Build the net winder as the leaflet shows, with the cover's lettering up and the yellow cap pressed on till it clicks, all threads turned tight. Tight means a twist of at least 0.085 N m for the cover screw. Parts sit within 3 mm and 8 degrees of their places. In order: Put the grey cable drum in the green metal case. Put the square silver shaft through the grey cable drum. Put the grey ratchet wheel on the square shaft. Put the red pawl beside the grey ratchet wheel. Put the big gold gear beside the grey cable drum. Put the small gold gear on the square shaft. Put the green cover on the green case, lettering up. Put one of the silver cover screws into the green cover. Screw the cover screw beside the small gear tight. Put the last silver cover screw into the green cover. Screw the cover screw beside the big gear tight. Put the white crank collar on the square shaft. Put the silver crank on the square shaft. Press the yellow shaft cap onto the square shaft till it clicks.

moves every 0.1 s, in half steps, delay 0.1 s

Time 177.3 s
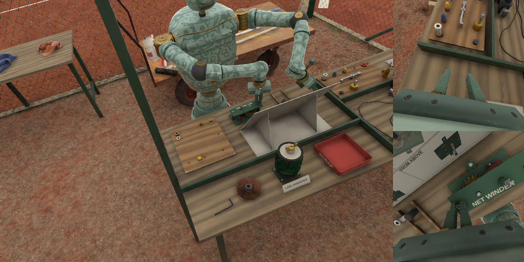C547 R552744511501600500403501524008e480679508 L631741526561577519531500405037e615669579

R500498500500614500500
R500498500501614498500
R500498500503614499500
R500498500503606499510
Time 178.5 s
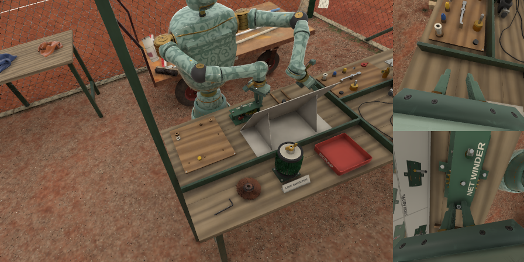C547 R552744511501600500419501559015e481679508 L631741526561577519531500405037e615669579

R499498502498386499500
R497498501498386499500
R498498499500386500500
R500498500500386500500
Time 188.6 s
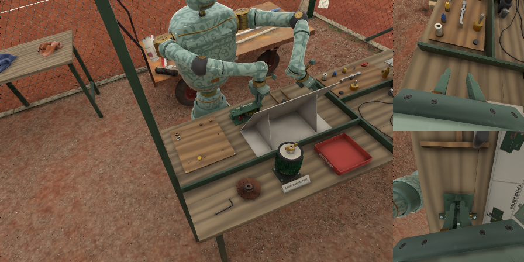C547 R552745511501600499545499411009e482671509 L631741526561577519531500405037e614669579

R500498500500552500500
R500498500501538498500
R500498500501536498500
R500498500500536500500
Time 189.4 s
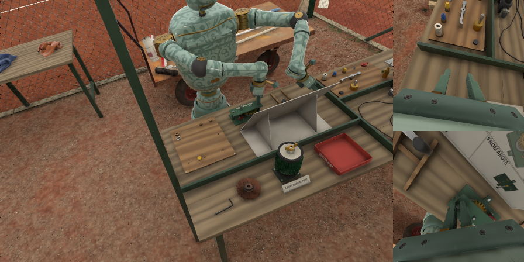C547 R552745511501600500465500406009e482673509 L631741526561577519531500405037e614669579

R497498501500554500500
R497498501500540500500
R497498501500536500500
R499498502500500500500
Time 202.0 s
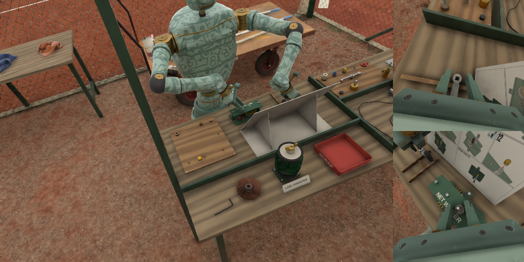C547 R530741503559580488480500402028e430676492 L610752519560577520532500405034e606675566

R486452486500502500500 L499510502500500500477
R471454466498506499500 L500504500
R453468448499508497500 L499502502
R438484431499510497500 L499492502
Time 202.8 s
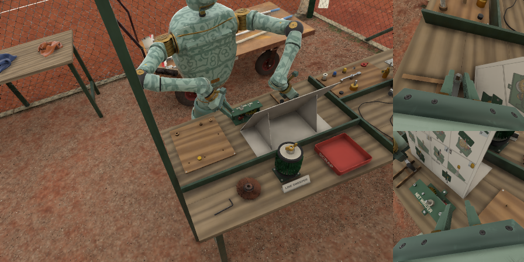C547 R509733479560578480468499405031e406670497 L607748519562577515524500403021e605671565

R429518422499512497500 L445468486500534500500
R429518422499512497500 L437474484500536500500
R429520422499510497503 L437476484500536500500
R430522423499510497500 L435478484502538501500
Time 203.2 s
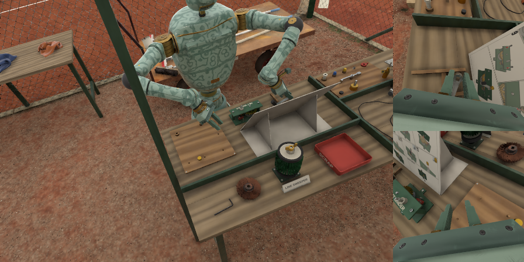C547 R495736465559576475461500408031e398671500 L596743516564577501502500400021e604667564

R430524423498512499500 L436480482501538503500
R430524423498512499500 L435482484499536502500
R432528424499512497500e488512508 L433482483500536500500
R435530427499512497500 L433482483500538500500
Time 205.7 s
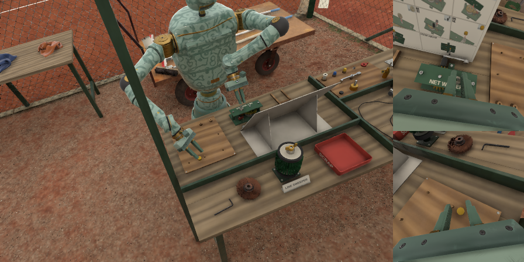C547 R468749436557574465448500415034e392680504 L530732501521577440406500467011e581657548

hold
L503496499502508496500
L505492498503518493500
L508490497506526490500
L510490496507530488504
L514490493508532486500
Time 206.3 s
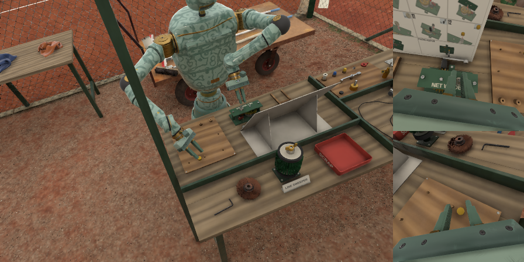C547 R468749436557574465448500415034e392680504 L531730500518578440403506478011e583655549

L514492493508534486503
L514494493508534486500
L514494493507532488500
L514496493507532488500
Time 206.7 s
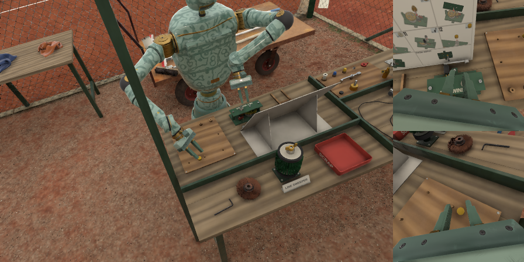C547 R468749436557574465448500415034e392680504 L533729499512579440401517502018e587652553

L516498494508534486500
L516500492508534486500e513482516
L516502494507532488503
L510504496506526490500
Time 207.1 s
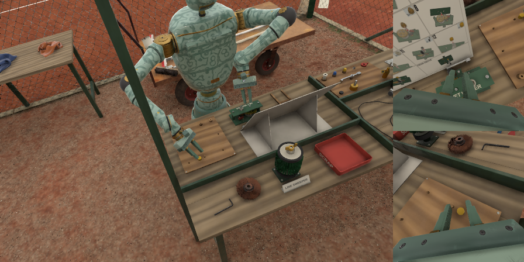C547 R468749436557574465448500415034e392680504 L537729497506582443407526527018e591649556

L508504497505526487500
L504504500505544474500
L500502500503566458500
L497498501504578450500e465452496
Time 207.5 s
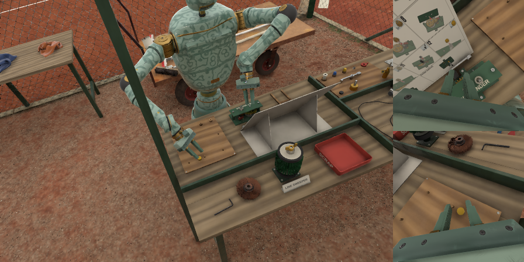C547 R468749436557574465448500415034e391680504 L539730496503584445421535550021e591647557

L499498502505580448500
L502498501502580449500e470466498
L502500501504580450500e480476500
L502498501505580448500e491488501
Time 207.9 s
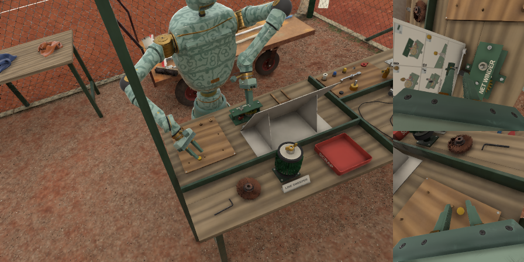C547 R468749436557574465448500415034e392680504 L539730496502583445487555582021e583637557

L500500500503576451500e500500500
L503502499503554467500e506506500
L507506499505532483503
L512514496506526490500e519520501
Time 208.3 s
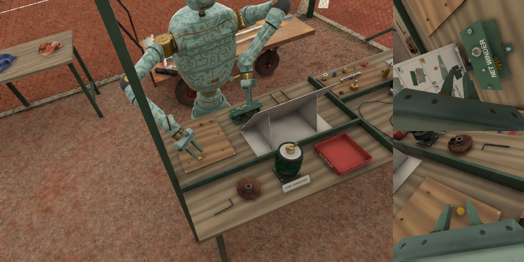C547 R468749436557574465448500415034e392680504 L539730496502584445539550578021e583637557

L516522494507530488505e532534502
L518528494508532486500e534544501
L516528494508534486508e530542502
L514528493508536486500e527538503
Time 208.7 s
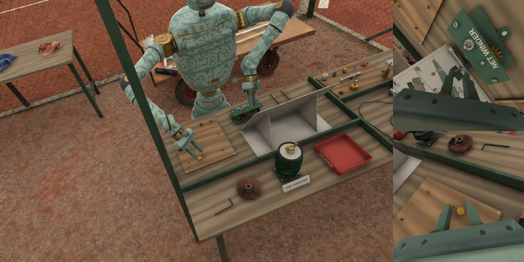C547 R468749436557574465448500415034e392680504 L542735494499587450561540568030e590645557

L515528495508536486500e520538500
L515528495508534486500e513530499
L515530495508534486500e510528498
L513530495506534485500e504524495
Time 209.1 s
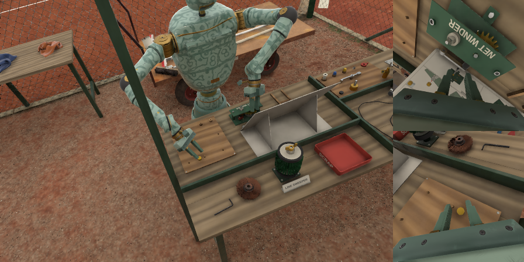C547 R468749436557574465448500415034e392680504 L546741493496590456580529552029e593652557

L512528496506534485503e500522494
L509522499506528490500e503520497
L506516500505520493500e502518496
L503510499502510496500e503512499
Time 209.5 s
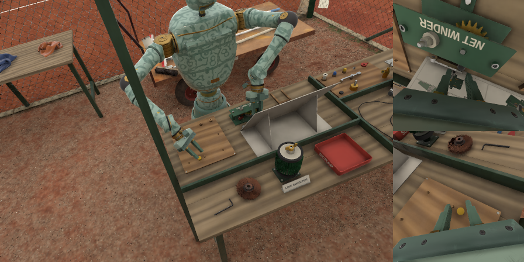C547 R468749436557574465448500415034e392679504 L548747492495592461591520535032e593656556

L500502500
hold
hold
hold
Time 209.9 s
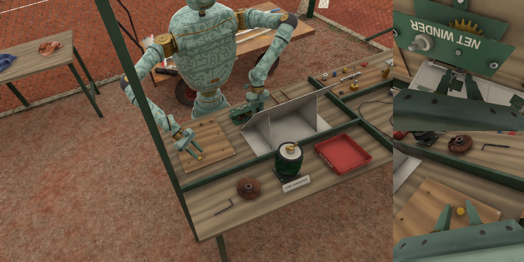C547 R468749436557574465448500415034e392680504 L548748492495592462593518531032e593657556

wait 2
L500508500501500498500
L501518498501500498497
L502528496
L500532496
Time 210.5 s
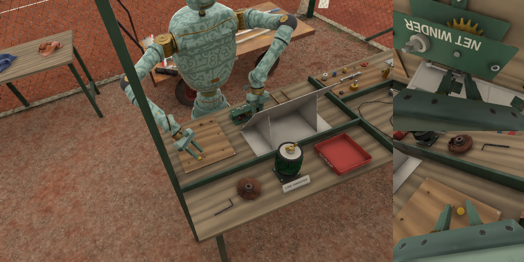C547 R468749436557574465448500415034e392680504 L548752491496593463593517532029e593660555

L500528496
L499520497
L499512497
L500506500e504510502
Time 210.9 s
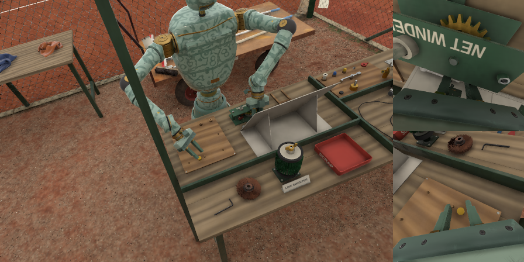C547 R468749436557574465448500415034e392680504 L548757490496593462593517531029e592663553

Le504508502
hold
hold
L500500500500500500470
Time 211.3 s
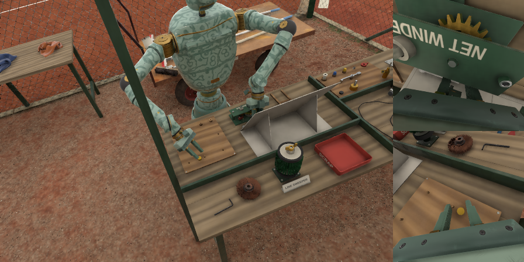C547 R468749436557574465448500415034e392680504 L548757490496593462593517532029e592664553

hold
L499500502
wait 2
L499494502
L499486502
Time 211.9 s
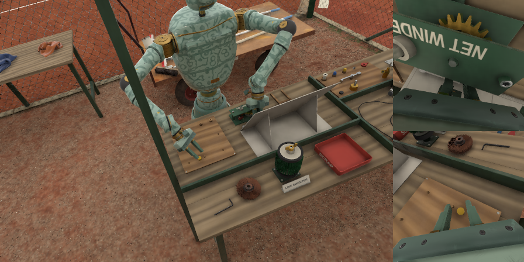C547 R468749436557574465448500415034e392680504 L548757490496593463593517532021e592664553

L499470502
L498456504
L498446504
L498442504
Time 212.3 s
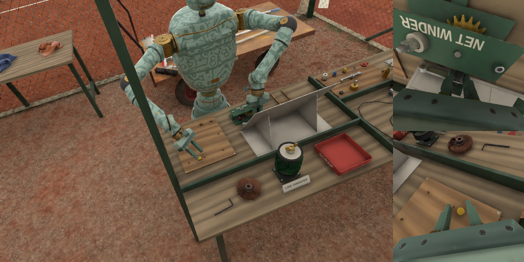C547 R468749436557574465448500415034e392680504 L548750491496593462593517532021e593661554

L498450504
L498464504
L499482502
hold
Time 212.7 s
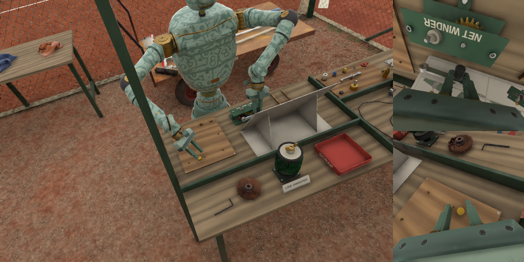C547 R468749436557574465448500415034e392680504 L548741491496593462593517532021e594654557

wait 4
L502498501
hold
hold
hold
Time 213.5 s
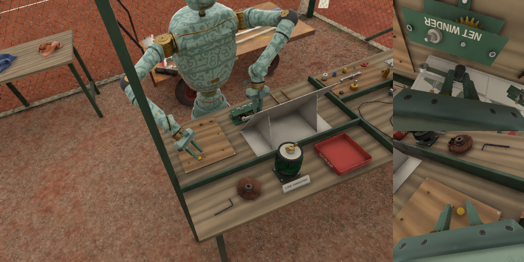C547 R468749436557574465448500415034e392680504 L548741491496593463593517532021e594654557

L499490502
L498478504501500503500
L495470507503496508500
L492466510507490514500
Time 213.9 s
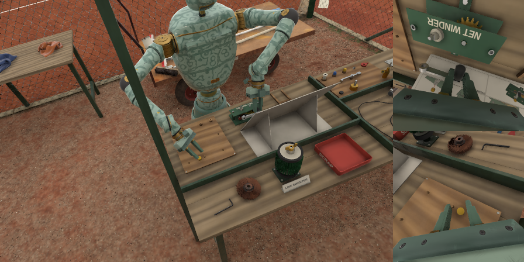C547 R468749436557574465448500415034e392680504 L548738491495593463593518532021e594653558

L490472513511484520500
L486480518513480525500
L483486521513480527500
L482488523513480527500
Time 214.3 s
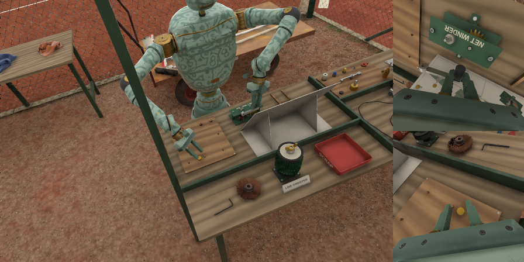C547 R468749436557574465448500415034e392680504 L545733495483594470583530547021e598653562

L481490525514478528500
L479490524514478530500
L480490522514478530500
L482490523514480528500
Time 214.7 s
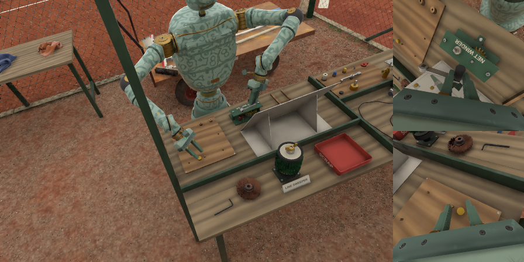C547 R468749436557574465448500415034e392680504 L541731500468592476567540563021e603658565

L482490523513480527500
L482492523513478527500
L482492523514478528500
L480492522514480528500
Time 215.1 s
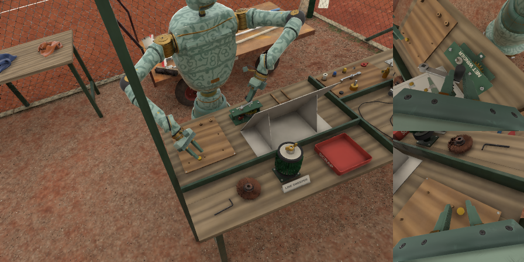C547 R468749436557574465448500415034e392680504 L537729504453586479547544576021e608662569

L479492524512480529500
L480490522512478529500
L482492523514478528500
L482492523514480528500
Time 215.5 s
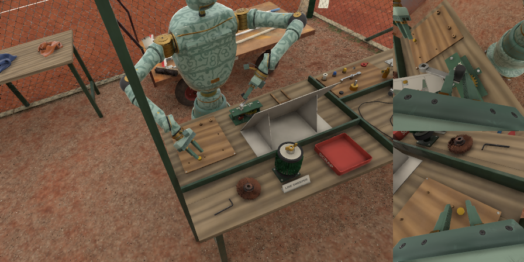C547 R468749436557574465448500415034e392680504 L533728509440577479525543587021e612668574

L483492521514480528500
L483492521513478527500
L480492522512478529500
L481492520514480530500
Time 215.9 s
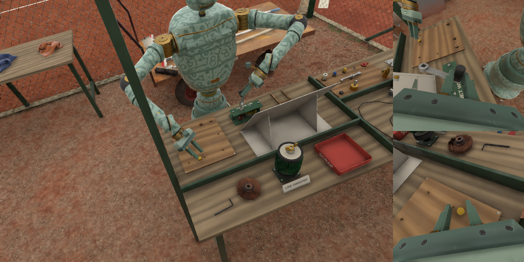C547 R468749436557574465448500415034e392680504 L530727513430567476506538592021e614672578

L483494521514480528500
L483494521513480527500
L483494519513478527500
L483496521514478528500
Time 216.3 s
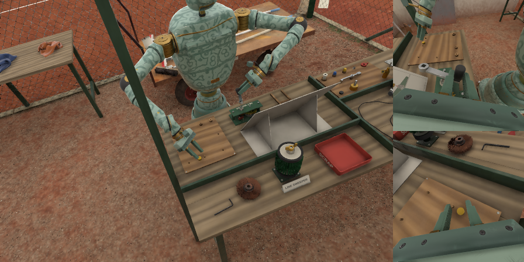C547 R468749436557574465448500415034e392680504 L526726518421553471482526595021e617680586

L485496520514480530500
L485498520512480529500
L486500518513478527500
L486502518513478527500
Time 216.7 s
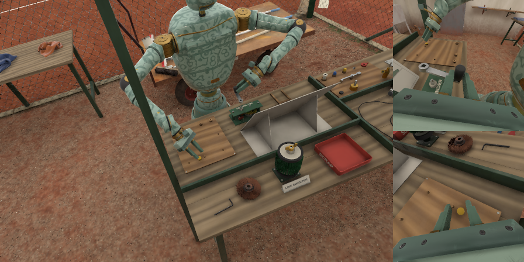C547 R468749436557574465448500415034e392680504 L523726521416540462463510592021e618686592

L488508512511482524500
L492512508509488519500
L496512505504494510500
L498510504501496503500
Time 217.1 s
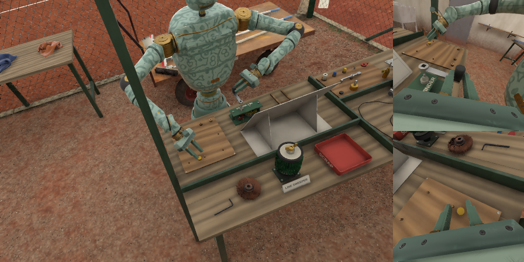C547 R468749436557574465448500415034e392680504 L521728523415531457454498589021e618693596

hold
L499500502500500500500
hold
hold
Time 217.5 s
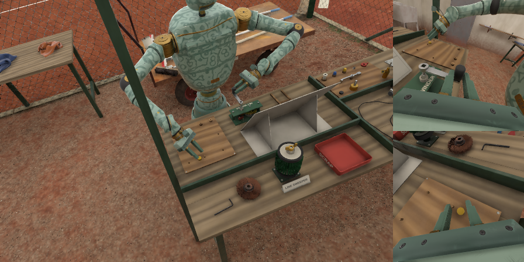C547 R468749436557574465448500415034e392680504 L521729524416531456453498588021e618693596

hold
L498502499
L498506499498498499500
L500508500
L500508500499498497500
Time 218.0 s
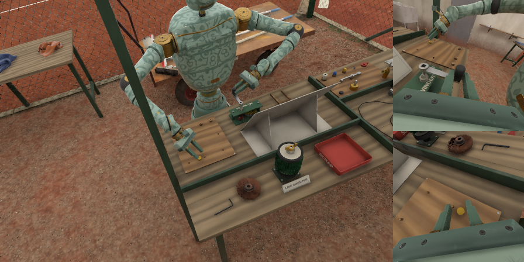C547 R468749436557574465448500415034e392680504 L521730523416531455452499588021e618693596

L501510498
L499510497
L500510500500498500500
L499510502
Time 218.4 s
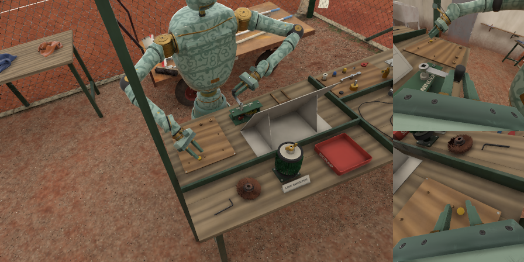C547 R468749436557574465448500415034e392680504 L521732523417532455452499588021e618694595

L499510502
L499510502
L500510500
L500510500
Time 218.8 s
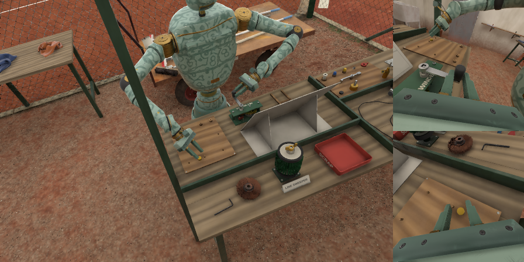C547 R468749436557574465448500415034e392680504 L521735523417532454451499587021e617696596

L500510500
L499508502
L499506502
hold
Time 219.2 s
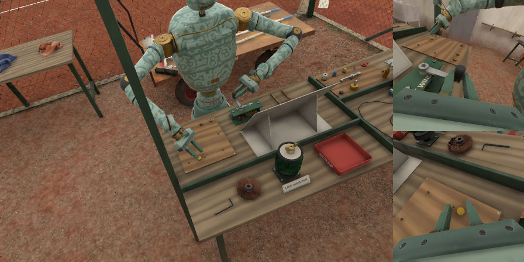C547 R468749436557574465448500415034e392680504 L521737523417532454451499587021e617698596

hold
hold
R499512502 L500500500502500501521
R497524501 L502498501502500501522
R497530501 L512488507
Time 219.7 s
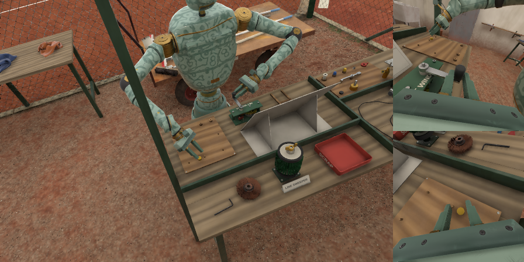C547 R468751436557574465448500415034e392681504 L521737523417532454451499587043e616698596

R500530500500500500497 L522476514
R500520500 L519472512
R501510503500500500479 L509472504501500498500
R500504500 L513468499506494496500
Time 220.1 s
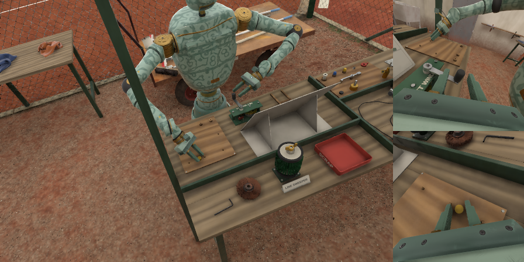C547 R468756436557575465448500415031e393683504 L525733525417532454451499587043e618695600

R499502502 L526462494509486495503
R501494503 L541466491512480492500
R502484505 L549472492513478490500
R513468516500498500500 L558476492515474489500
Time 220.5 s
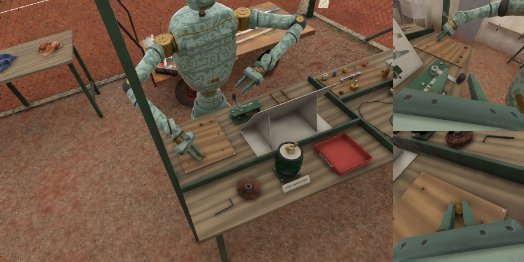C547 R468755436557575465448500415019e393682504 L531726523424539448442496581046e621674598

R528454538500494500500 L569478490515472489505
R532458544500492500500 L566484488514474488500e485404505
R528472536500494500500 L544490494510482491500e492448510
R524484530500496500500 L528494496507488494500e497480512
